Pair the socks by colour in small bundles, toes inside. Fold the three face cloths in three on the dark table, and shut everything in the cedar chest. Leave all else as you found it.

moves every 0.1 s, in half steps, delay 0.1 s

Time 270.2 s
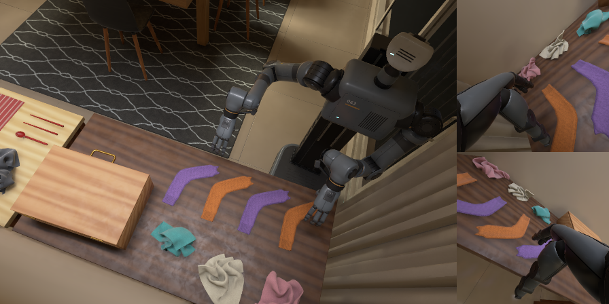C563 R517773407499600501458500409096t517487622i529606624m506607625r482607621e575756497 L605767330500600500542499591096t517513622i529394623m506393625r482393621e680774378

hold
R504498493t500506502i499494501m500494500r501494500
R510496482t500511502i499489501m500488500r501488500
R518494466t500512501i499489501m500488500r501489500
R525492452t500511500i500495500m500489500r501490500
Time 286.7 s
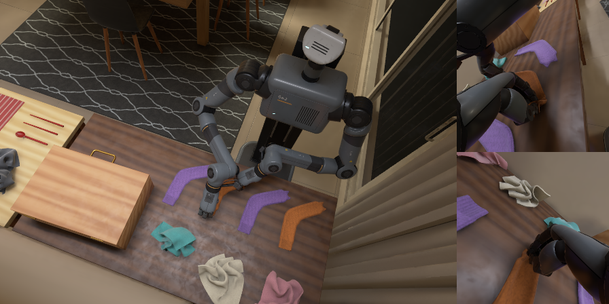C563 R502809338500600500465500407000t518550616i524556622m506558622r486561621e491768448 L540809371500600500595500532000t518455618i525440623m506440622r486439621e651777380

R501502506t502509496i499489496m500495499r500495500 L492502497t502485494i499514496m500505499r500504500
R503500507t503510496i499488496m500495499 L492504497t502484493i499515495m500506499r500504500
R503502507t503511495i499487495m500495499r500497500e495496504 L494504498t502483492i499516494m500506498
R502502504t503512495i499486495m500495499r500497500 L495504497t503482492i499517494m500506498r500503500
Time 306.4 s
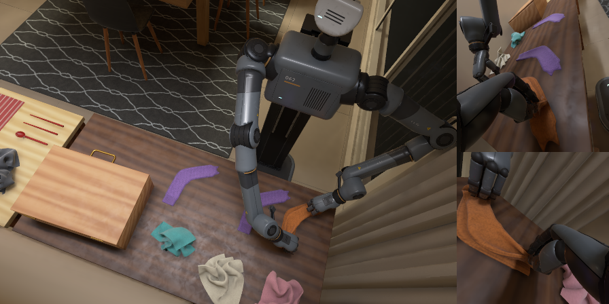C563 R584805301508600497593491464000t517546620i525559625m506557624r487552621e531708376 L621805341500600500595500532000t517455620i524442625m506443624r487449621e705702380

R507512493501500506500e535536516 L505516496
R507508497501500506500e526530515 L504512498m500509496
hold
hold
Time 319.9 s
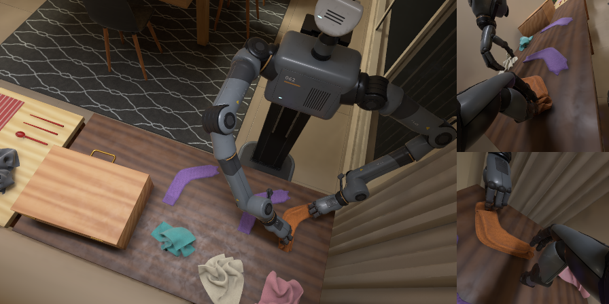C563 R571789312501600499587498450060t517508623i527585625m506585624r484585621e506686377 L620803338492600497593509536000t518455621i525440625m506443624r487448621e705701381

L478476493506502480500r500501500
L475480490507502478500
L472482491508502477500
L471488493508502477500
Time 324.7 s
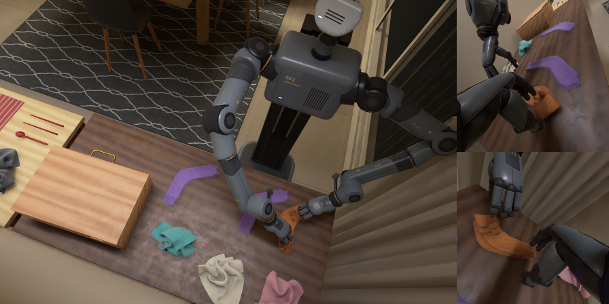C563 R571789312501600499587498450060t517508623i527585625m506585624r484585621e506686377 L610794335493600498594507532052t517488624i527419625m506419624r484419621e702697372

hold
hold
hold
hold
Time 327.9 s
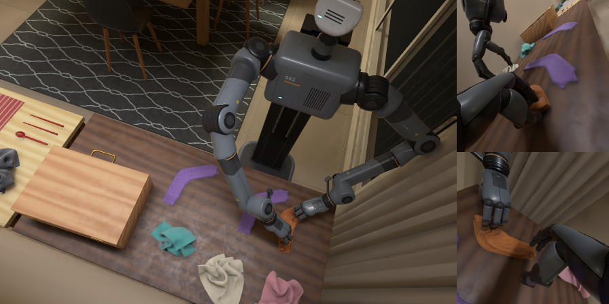C563 R571789312501600499587498450060t517508623i527585625m506585624r484585621e506686377 L605808336480598493592521533015t517471623i525439624m506440625r486441621e700716382

L496504499t500496500i500504500m500505500r500506500
Lt500496500i500504500m500505500r501506500
Lt500496500i500504500m500506499r501506500
Lt500495500i500504500m500506499r501506499
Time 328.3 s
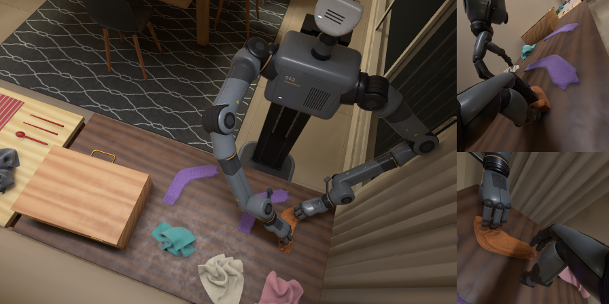C563 R571789312501600499587498450060t517508623i527585625m506585624r484585621e506686377 L604808336479597492592523533007t516468624i524443624m506445625r487448622e700717382

Lt500495500i500505500m500506500
Lt500494500i500505500m500500499
Lt501493500i499506500r500502500
Lt501497499i499507499m500500499
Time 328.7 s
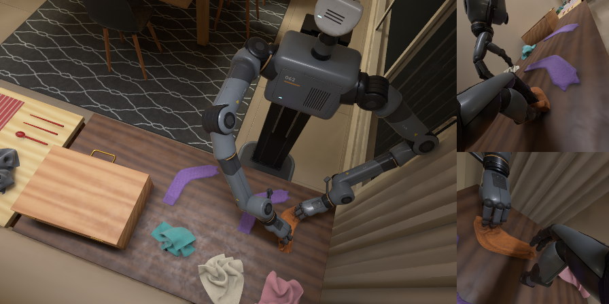C563 R571789312501600499587498450060t517508623i527585625m506585624r484585621e506686377 L604808336479597492592523533003t516465625i524446626m506446624r487451621e700717382

L503506499t501490497m500504499
Lt503478492i499513495m500508498
Lt505466485i499517491m500511495
L504506501500498500500t505464483i498519490m500512495
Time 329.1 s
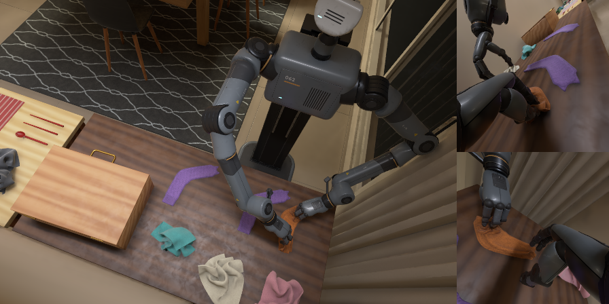C563 R571789312501600499587498450060t517508623i527585625m506585624r484585621e506686377 L604808336479597492592523533000t516465624i524449625m506448625r487452621e700717382

R500500500 L504506501
R495498504500504500500 L503504499501500498500
R487496505500506500500 L502500501502500497500
R479494510500508500500 L502494501502498494500
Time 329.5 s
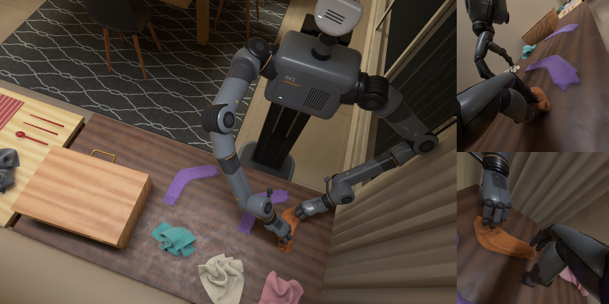C563 R571789313501600499586498449060t517508623i527585625m506585624r484585621e505686377 L604807336479597492592523533000t515463624i524448625m506447625r487452621e700717383

R471492514500510500500 L498490499503498492500i498520491
R465490520500514500500 L497486498503498492500
R461490522500516500500 L497484498503498492500
R458490523500518500500 L494482498504498491500
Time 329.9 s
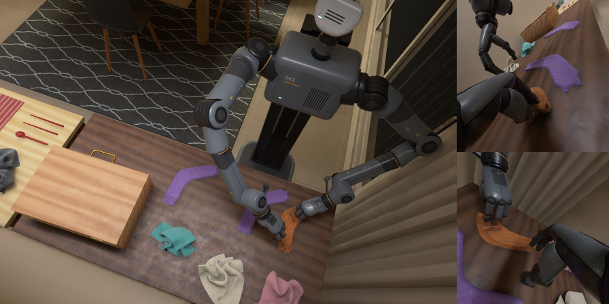C563 R563787317501600498580498440060t517508623i527585625m506585624r484585621e497682381 L604805336485599494592517535000t515464624i524448625m506448625r487453621e700714380

R455492523500520500500 L492484497505496489500
R453494526500520500500 L492484497505494489500
R450494527501522498500 L492484497505494489500e492484476
R447492529501524498500 L491484496506490487500e491488474
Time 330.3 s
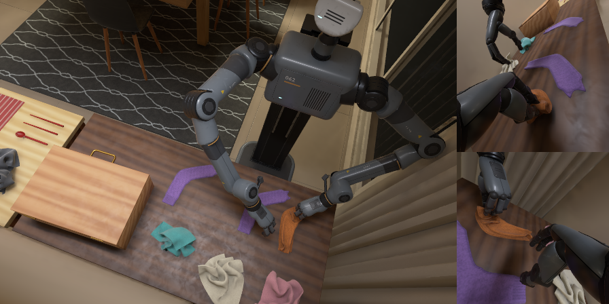C563 R553785322501600498569498428060t517508623i527585625m506585624r484585621e488679388 L602801335493600497592508539000t515464624i524448625m506448625r487453621e699710374

R445494531500526500500 L487486494506488487500e488496478
R444496532502526501500 L487486491507484486500e488504482
R442494533502528501500 L487486491507482486500e485506480
R442496533500528500500 L485488490507480486500
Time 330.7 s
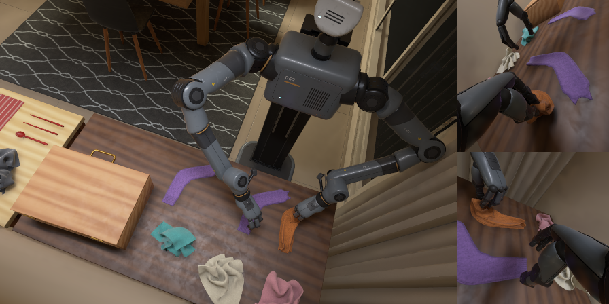C563 R542783328501600498556498417060t517508623i527585625m506585624r484585621e481677394 L600799334502600502588498548000t515464624i524448625m506448625r487453621e697710371

R442498533500528500500 L485490490508480484500t506465484
R443498531500526500500 L486492488510480485500
R444498530500526500500 L486496488510480485500
R447500529500526500500e476492542 L488498485509480487500i498520490
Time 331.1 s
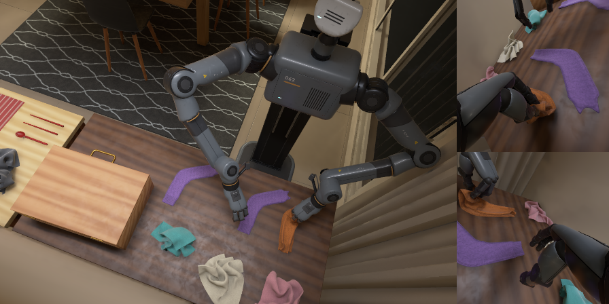C563 R529783335501600498537498407060t517508623i527585625m506585624r484585621e474676405 L598797332512599510578485560000t515464624i524449625m506448625r487453621e693712366

R447502529500524500500e481492538 L488500485511480488500m500512494
R447502529500524500500e483496539 L488502482511480488500
R448502527500526500500e484502542 L488504482512480486500
R449502526500526500500e484500542 L486504481513480487500
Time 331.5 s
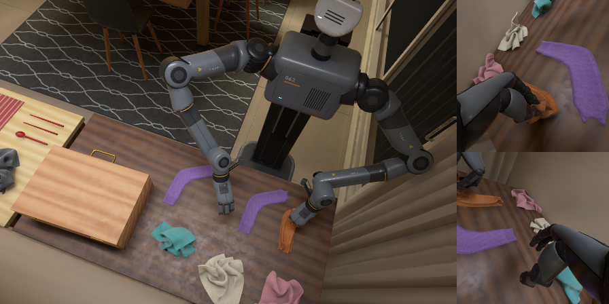C563 R517783341500600498519498402060t517508623i527585625m506585624r484585621e469675414 L596797329519596520566473570000t514464624i524449625m506448625r487453621e686716362

R450502527500524500500e488498535 L488504482512480489500
R453502524502522501500e489498534 L489504481511480491500
R457502521502520501500e493500529 L491508482511482491500
R463502519500516500500e491506535 L492508483510482492500
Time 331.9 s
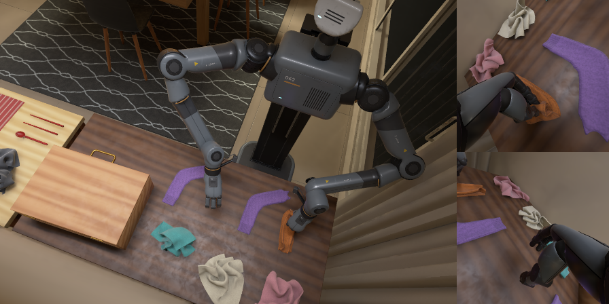C563 R506783346500600498501498400060t517508623i527585625m506585624r484585621e466675423 L593798325522592532553461575000t514464624i524449625m506448625r487453621e679718357

R467502516500514500500 L494506484509484494500
R469502518500514500500 L496508485509486494500
R471500514500514500500 L493510486509488494500
R474502514500512500500 L495514487508488496500
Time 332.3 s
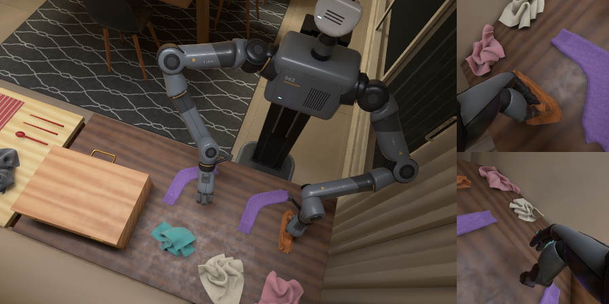C563 R498784350500600498488498401060t517508623i527585625m506585624r484585621e464676430 L592800322522588543540452578000t514464624i524449625m506448625r487453621e672721354

R478502512500510500500 L495516487508488496500
R482500509500508500500 L498516489507490497500
R487500505500506500500 L498514492506492499500
R491500503500504500500 L499510494504494498500
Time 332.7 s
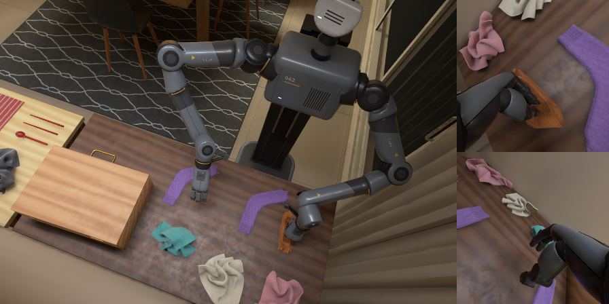C563 R494784352500600498482498402060t517508623i527585625m506585624r484585621e464675433 L591803319520585549533447578000t514464624i524449625m506448625r487453621e668723353

R493500503 L498506496
R498500503500502500500
R500500500
hold
